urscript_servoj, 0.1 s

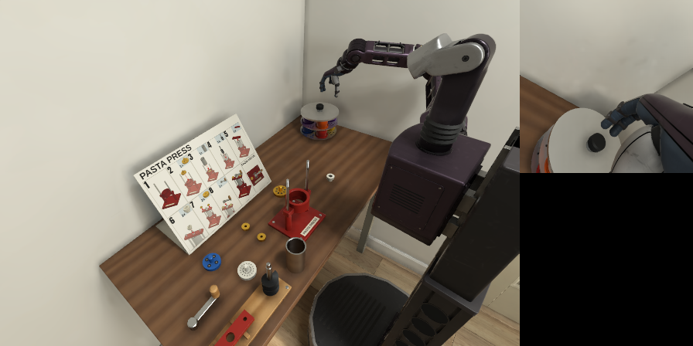R joints 130 65 -121 97 82 -66 43, 534 -341 247, 0 0 -100, 98 -18 0, 61, tips 12 3 104, 20 76 105, 5 76 105, -8 34 55, -18 33 50. Torso joints 599. Base. Camera -47 574 739, 58 -49 -65, -70 -71 -8
servoj([2.2764, 1.1390, -2.1073, 1.7008, 1.4298, -1.1588, 0.7549])
rq_move(63)
set_thumb([0.012, 0.003, 0.104])
set_index([0.020, 0.076, 0.105])
set_middle([0.005, 0.076, 0.105])
set_ring([-0.008, 0.034, 0.055])
set_little([-0.018, 0.033, 0.050])
set_torso([0.599])
set_base([0.000, 0.000, 0.0000])

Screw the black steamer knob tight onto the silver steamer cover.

halt
